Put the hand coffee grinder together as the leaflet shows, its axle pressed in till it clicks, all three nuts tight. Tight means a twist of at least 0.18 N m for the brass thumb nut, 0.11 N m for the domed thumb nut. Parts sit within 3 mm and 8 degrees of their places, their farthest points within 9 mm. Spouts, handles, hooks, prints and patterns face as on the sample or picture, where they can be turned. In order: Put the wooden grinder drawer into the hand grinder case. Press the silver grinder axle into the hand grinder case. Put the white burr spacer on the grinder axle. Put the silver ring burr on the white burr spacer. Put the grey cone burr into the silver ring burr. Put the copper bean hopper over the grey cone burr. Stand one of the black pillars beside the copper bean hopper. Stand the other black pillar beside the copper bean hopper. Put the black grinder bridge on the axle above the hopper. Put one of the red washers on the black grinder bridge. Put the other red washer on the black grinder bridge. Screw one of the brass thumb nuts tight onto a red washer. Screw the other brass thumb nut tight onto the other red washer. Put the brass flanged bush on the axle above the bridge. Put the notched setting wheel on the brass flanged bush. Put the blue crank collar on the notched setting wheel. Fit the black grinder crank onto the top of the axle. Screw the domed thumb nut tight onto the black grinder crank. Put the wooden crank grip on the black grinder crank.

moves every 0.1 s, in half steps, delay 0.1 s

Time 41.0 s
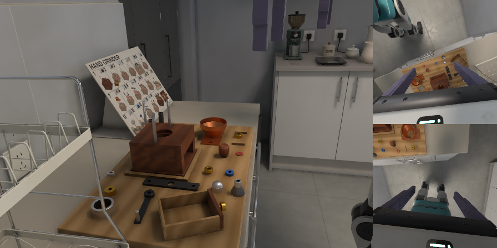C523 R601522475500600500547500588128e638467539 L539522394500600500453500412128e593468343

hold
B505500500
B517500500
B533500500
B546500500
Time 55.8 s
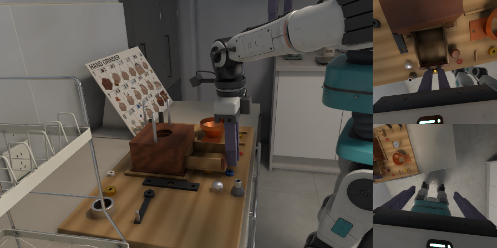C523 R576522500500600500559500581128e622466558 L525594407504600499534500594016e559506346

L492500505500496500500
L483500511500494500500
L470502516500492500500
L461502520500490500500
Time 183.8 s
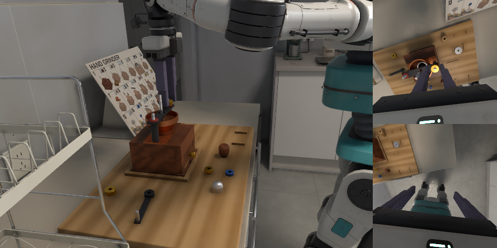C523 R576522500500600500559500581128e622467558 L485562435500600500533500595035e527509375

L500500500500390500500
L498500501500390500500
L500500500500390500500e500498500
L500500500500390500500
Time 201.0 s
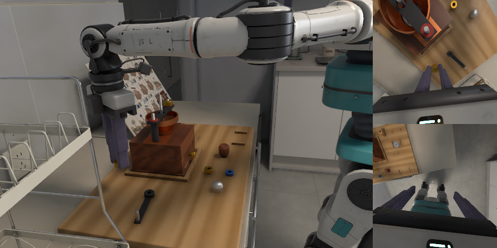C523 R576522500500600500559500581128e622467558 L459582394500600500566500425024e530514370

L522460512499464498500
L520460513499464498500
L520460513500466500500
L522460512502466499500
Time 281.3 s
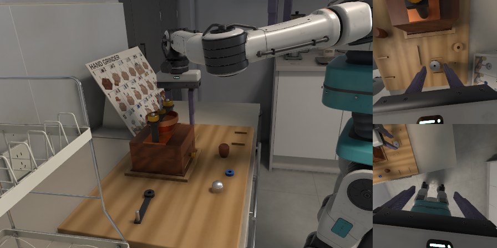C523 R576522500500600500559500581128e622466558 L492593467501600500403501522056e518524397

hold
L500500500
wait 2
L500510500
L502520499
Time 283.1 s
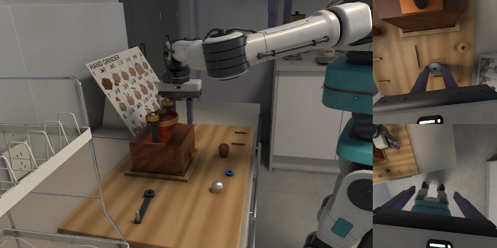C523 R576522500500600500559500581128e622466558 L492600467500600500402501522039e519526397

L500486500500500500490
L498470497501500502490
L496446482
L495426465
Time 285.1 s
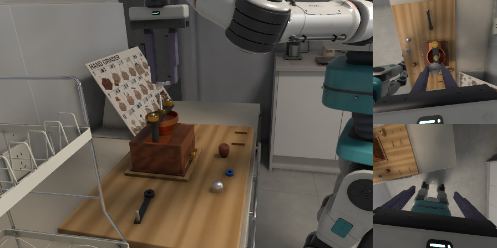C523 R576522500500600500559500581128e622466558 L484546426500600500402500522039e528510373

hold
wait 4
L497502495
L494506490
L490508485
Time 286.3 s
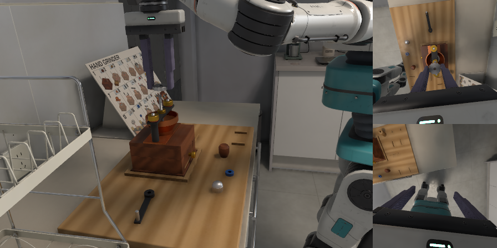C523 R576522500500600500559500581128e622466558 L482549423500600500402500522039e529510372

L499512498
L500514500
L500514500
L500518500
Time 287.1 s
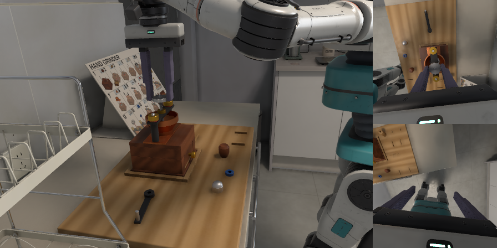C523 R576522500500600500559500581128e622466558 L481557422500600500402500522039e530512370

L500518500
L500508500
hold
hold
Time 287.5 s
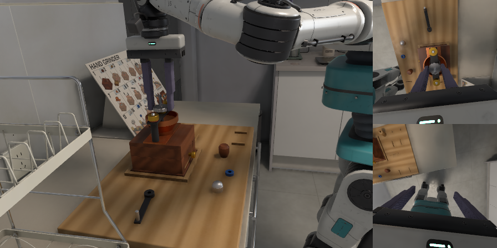C523 R576522500500600500559500581128e622466558 L481562422500600500402500522039e531513369

L500500500499500498510
hold
hold
hold
hold
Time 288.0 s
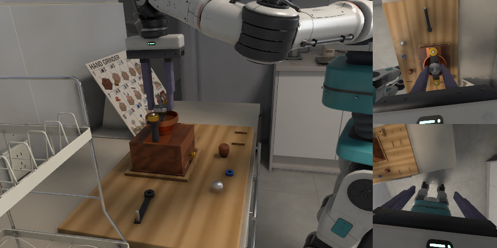C523 R576522500500600500559500581128e622466558 L481562422501600500402501522043e531513369

hold
L500494500
L500484500
L500466500
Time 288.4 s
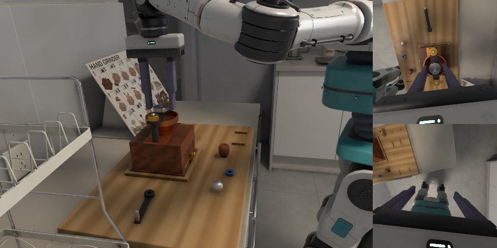C523 R576522500500600500559500581128e622466558 L481561422501600500402501522049e531513369

L501450502
L508448497500500500489
L520460490
L534476483
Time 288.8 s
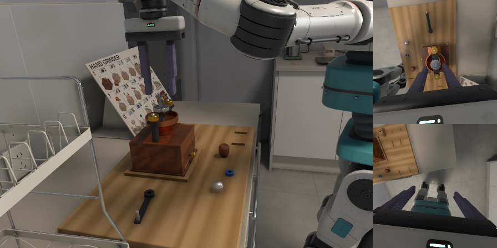C523 R576522500500600500559500581128e622466558 L483551422500600500402500522049e530512371

L551492475
L558512476
L556532477
L553552476
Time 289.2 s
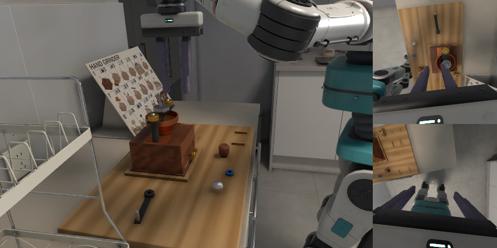C523 R576522500500600500559500581128e622466558 L493551417500600500402500522038e535512363

L553570476
L555578475
L555580475
L555580475
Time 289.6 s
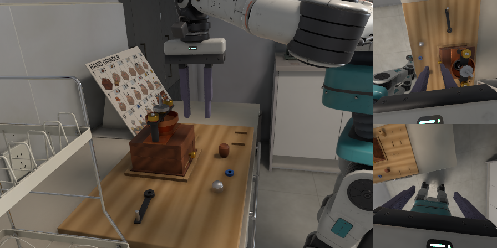C523 R576522500500600500559500581128e622466558 L505566411500600499402500522038e547512353

L556582477e554498466
L553578476e550498474
L548570479e546494476
L539558483
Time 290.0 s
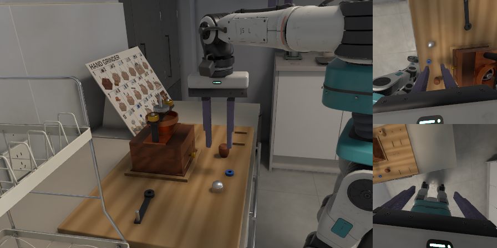C523 R576522500500600500559500581128e622466558 L517584406500600499402500522038e559512346

L526542489
L513526494
L503514498
hold
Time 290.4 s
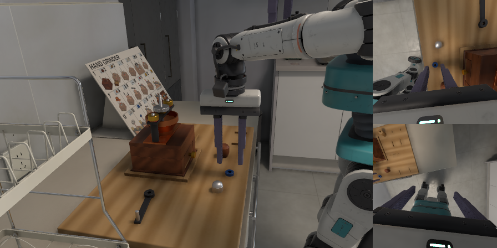C523 R576522500500600500559500581128e622466558 L522592404500600500402501522038e564510343

hold
L500500500
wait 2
L500510500
L498520501501500502500
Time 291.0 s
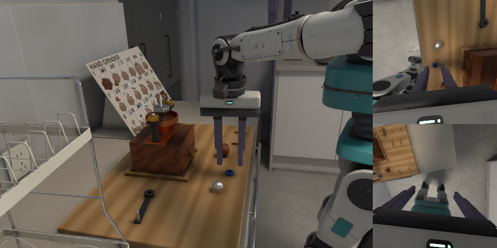C523 R576522500500600500559500581128e622466558 L522593404500600500402500522038e564510343

L498526501
L500528500
L500522500
L499514498
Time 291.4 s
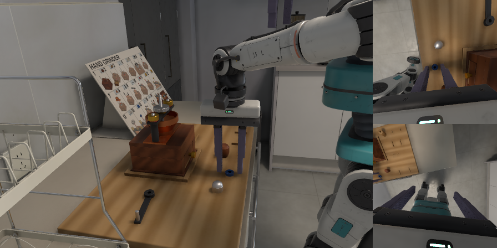C523 R576522500500600500559500581128e622466558 L522598404500600500402500522038e563510344

hold
L500502500
L501500502500500500462
hold
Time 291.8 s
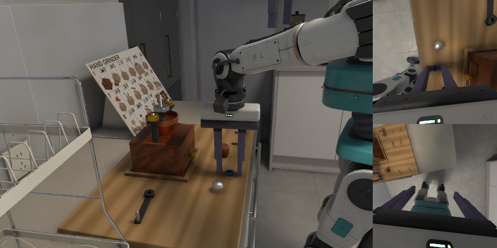C523 R576522500500600500559500581128e622466558 L522600404500600500402500522038e562510344

hold
hold
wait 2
L499498498
L497488499
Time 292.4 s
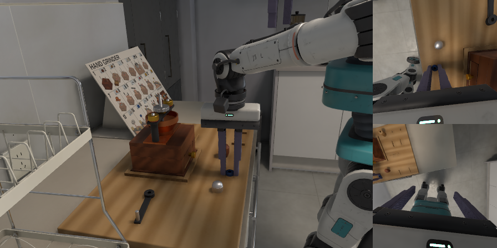C523 R576522500500600500559500581128e622466558 L522600404500600500402500522020e562510344

L495476503
L483460511
L468444517
L455432523
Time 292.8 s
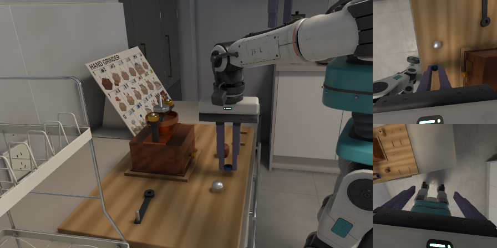C523 R576522500500600500559500581128e622466558 L520594405500600500402500522020e562510344

L448426526
L446422527
L447422528
L447422528
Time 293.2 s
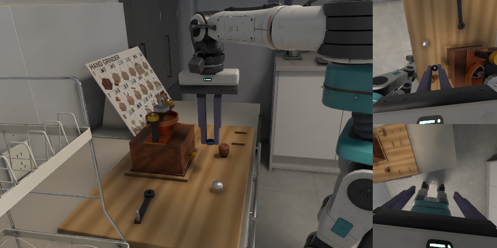C523 R576522500500600500559500581128e622466558 L510578410500600500402500522020e553512349

L446422527
L446422527
L446424527
L443428529
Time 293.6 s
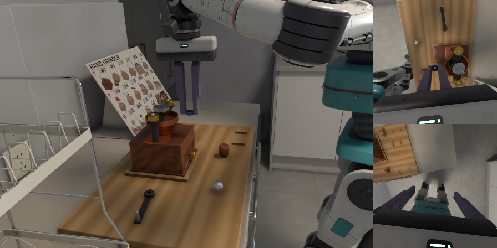C523 R576522500500600500559500581128e622466558 L498561416500600500402500522020e541513358

L443434529e452482559
L449452527
L457470522
L471490514
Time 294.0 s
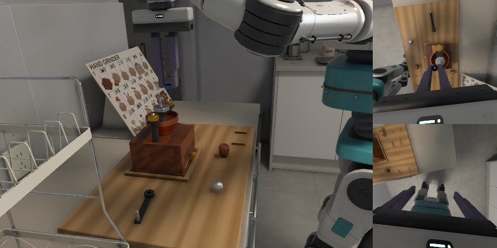C523 R576522500500600500559500581128e622466558 L486547422501600500402500522020e530510370

L485500507
L495506503
L498508501
hold
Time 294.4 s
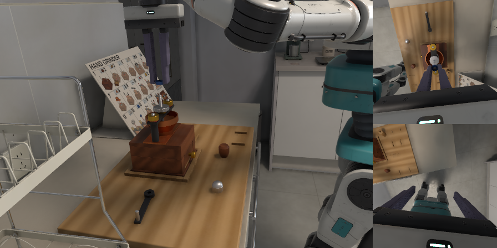C523 R576522500500600500559500581128e622466558 L482546425500600500402500522020e528509374

hold
hold
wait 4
L501506494
L501512490
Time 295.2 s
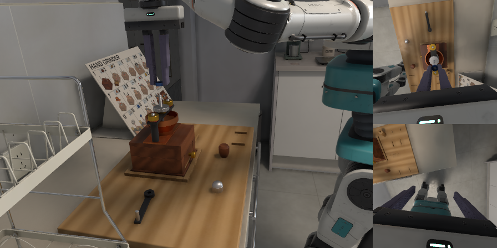C523 R576522500500600500559500581128e622466558 L482546424500600500402500522020e528509374

L498514489
L498512489
L500512493
L501512497
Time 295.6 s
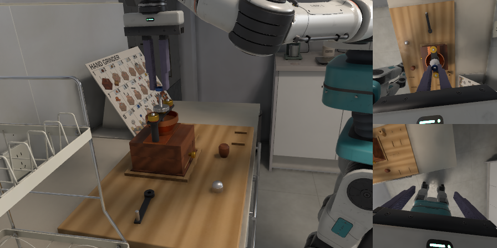C523 R576522500500600500559500581128e622466558 L482549422500600500402500522020e529510372

L500512500
L498512501
L500514500
L500518500
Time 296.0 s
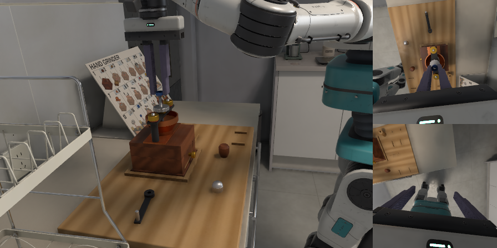C523 R576522500500600500559500581128e622466558 L481552422500600500402500522020e530511371

L500528500
L500534500
L500528500
L500516500
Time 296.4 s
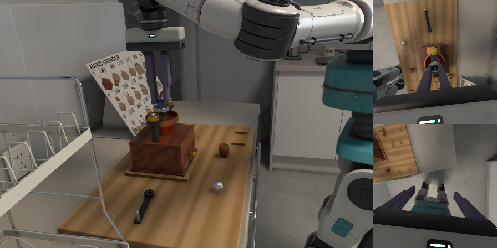C523 R576522500500600500559500581128e622466558 L481558422500600500402500522020e531512369

hold
L500502500
hold
hold
L500502500500500500511
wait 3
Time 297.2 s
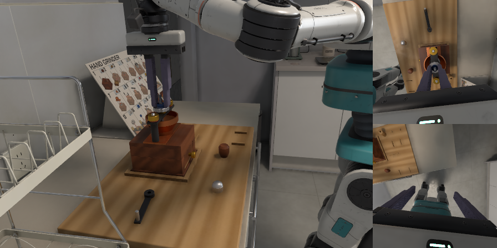C523 R576522500500600500559500581128e622466558 L482559422500600500402500522020e531513369

hold
hold
L500492500
L500480500
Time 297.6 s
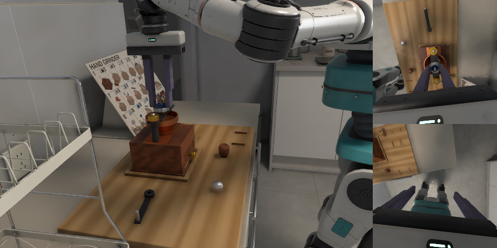C523 R576522500500600500559500581128e622466558 L482560422500600500402500522031e531513369

L500464500
L500450500
L497454492500500500508
L495476477500498500500
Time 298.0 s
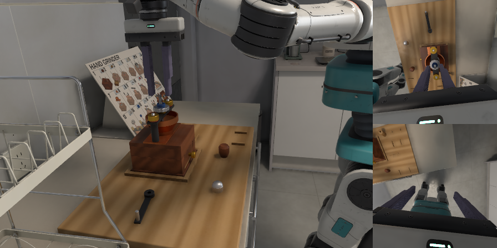C523 R576522500500600500559500581128e622466558 L481551422500600500402500522031e530511370

L491500456500496500500
L488520432500492500500
L486532421500492500500
L486536421
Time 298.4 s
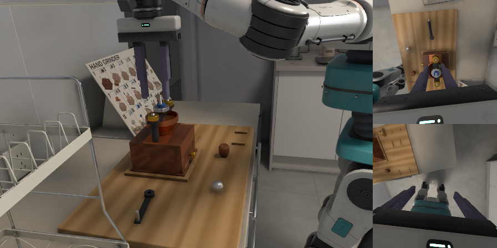C523 R576522500500600500559500581128e622466558 L479552410500600500402500518039e533511367

L488544432498498501500
L491558449
L492572458
L492586458
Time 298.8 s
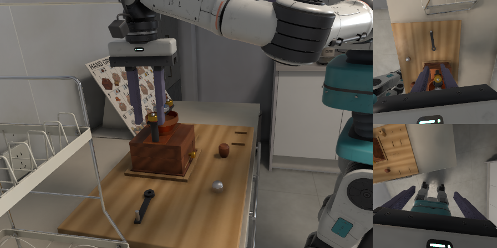C523 R576522500500600500559500581128e622466558 L477563397499600500401500516039e539513359

L491592456500500500500
L492592458
L494578464
L496556474
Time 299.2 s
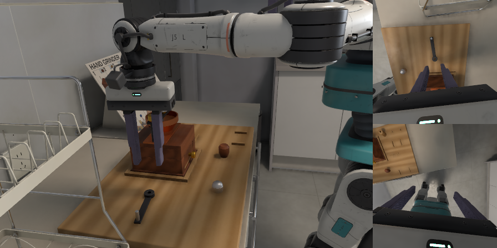C523 R576522500500600500559500581128e622466558 L475581389500600500401500516039e543514356

L496534486
L500518496
L500508500
hold
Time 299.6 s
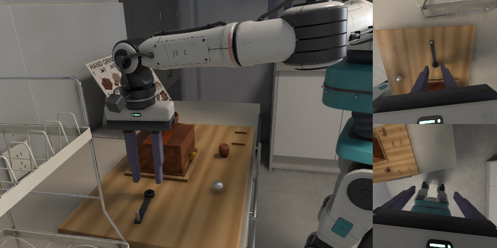C523 R576522500500600500559500581128e622466558 L475590385500600500401500516039e544514356

hold
hold
L498512501
L497526502502498499500
L498536501
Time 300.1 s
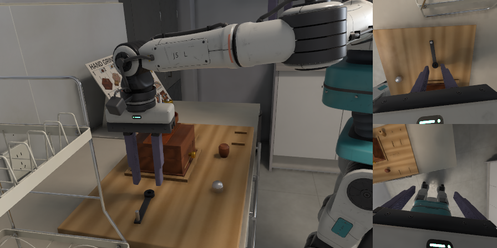C523 R576522500500600500559500581128e622466558 L475592385500600500401500516039e543514356

L500538500
L500530500
L500518500
hold
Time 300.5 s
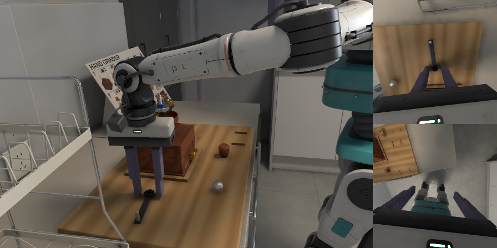C523 R576522500500600500559500581128e622466558 L474599385500600500401500515039e542515357

hold
hold
L500500500500500500461
hold
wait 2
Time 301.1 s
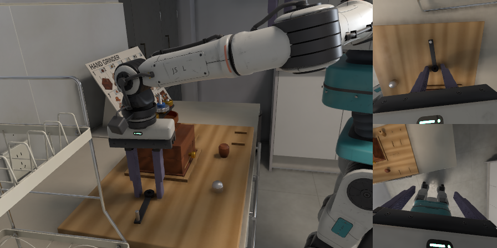C523 R576522500500600500559500581128e622466558 L474600385500600500401500515039e542515357

hold
hold
L498494501
L499482503
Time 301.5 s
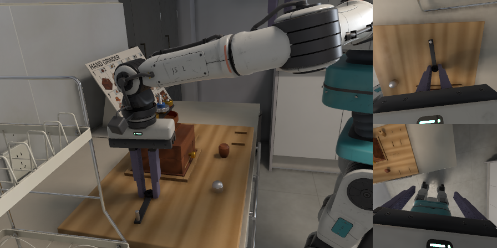C523 R576522500500600500559500581128e622466558 L475599385500600500401500515022e542515357

L500470504500492500500
L501464506498482501500
L501460509498472501500
L500454512500466500500
